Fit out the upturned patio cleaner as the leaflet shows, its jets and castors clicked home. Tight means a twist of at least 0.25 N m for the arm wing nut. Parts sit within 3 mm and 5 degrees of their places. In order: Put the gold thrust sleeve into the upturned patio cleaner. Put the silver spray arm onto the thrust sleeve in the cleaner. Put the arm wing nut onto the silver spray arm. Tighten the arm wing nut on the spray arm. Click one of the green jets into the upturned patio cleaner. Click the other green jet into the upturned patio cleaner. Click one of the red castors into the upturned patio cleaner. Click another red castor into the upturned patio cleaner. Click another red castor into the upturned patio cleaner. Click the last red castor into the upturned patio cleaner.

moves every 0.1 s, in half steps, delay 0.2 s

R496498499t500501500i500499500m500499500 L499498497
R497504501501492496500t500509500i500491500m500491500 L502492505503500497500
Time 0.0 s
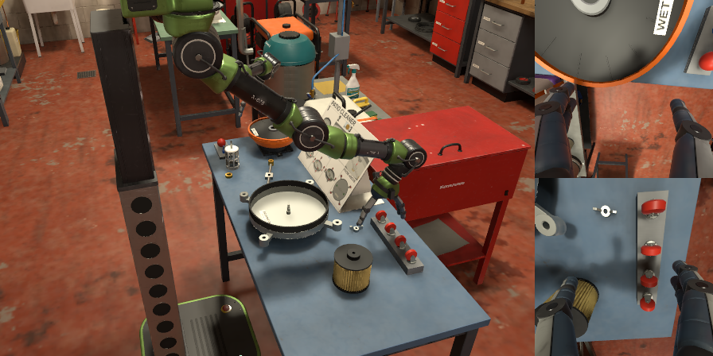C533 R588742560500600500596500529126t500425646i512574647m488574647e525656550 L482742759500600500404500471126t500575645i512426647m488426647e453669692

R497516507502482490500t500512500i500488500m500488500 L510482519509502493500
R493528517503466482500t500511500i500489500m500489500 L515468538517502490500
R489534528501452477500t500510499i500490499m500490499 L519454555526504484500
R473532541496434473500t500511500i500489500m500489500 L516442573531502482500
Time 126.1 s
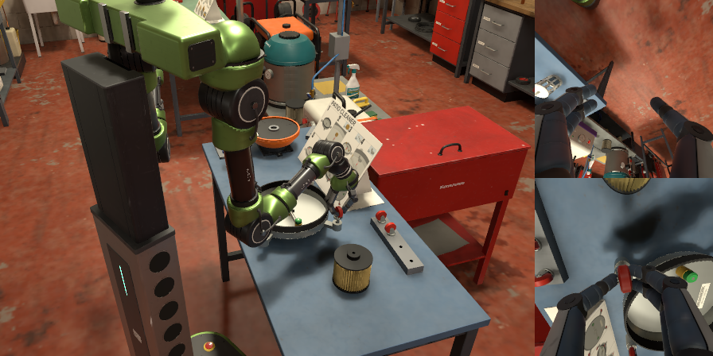C533 R555742569492600498404492472013t500484645i512514646m488515647e484704505 L379707689504599515407498538074t500546646i512455647m488455646e401701604

R499504499
R500502500
R497502500
R500500500
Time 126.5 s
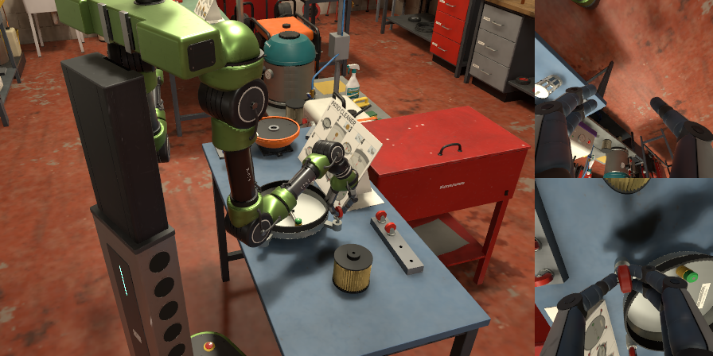C533 R555742569492600498404492472013t500484645i512513646m488515647e484704505 L379707689504599515407498538074t500546646i512455647m488455646e401701604

hold
R503500500
R504498499
Rt500514495m500484493
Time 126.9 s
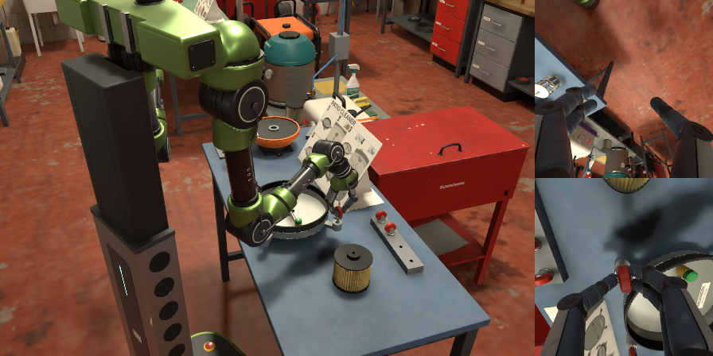C533 R555742569492600497404492472013t500484645i512513646m488515647e484704505 L379707689504599515407498538074t500546646i512455647m488455646e401701604

R501500499
R500504497
hold
R500506497
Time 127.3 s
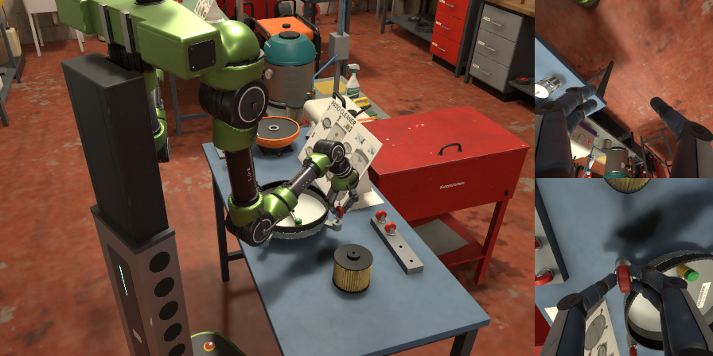C533 R556742570492600497404491472013t500484645i512513646m488514647e485704505 L379707689504599515407498538074t500546646i512455647m488455646e401701604

hold
R500506497
hold
R500504497
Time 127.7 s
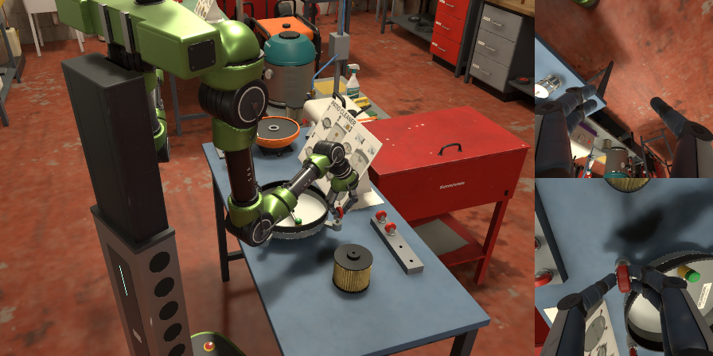C533 R556743570492600497404491472013t500483645i512513646m488514646e485704505 L379707689504599515407498538074t500546646i512455647m488455646e401701604

R500504497501500501500t500516494i500488495m500486495
R500506497
R500508497
R499508499
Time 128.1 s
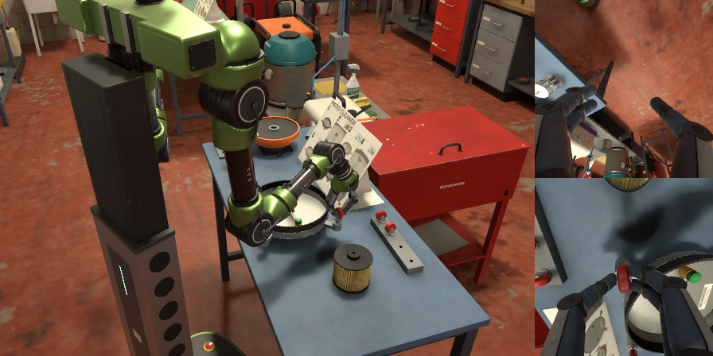C533 R556743570491600498404491472013t500483645i512513646m488514647e485704505 L379707689504599515407498538074t500546646i512455647m488455646e401701604

R499510499501500501500
R499510499
R500508497
R500508497
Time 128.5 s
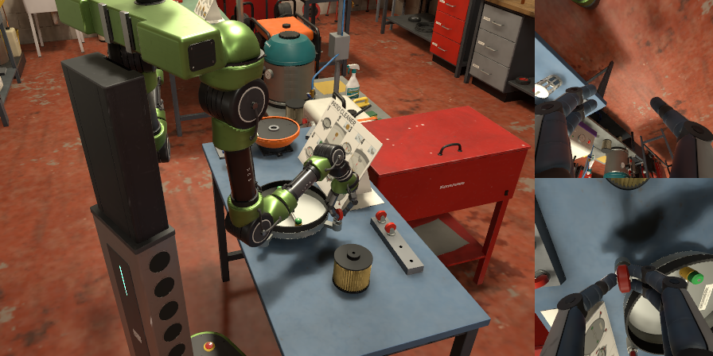C533 R556745570491600498405491472013t500483645i512513646m488514647e485704505 L379707689504599515407498538074t500546646i512455647m488455646e401701604

R500508497
R500508497
R500508497
R500506500
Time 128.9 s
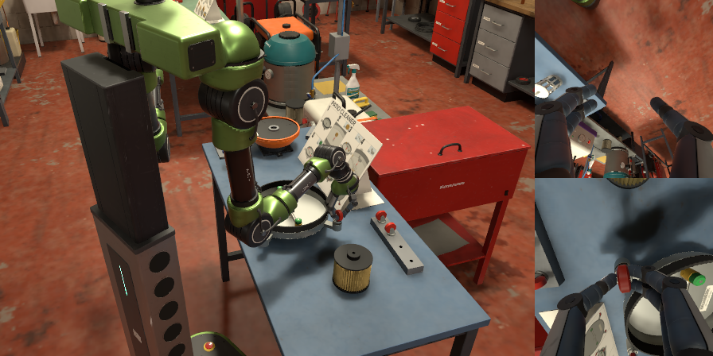C533 R556746569490600498405490472013t500484645i512513646m488514647e484704505 L379707689504599515407498538074t500546646i512455647m488455646e401701604

R499508499
R499508499499498501500
hold
R499506499500498503500
R499506496501500501500
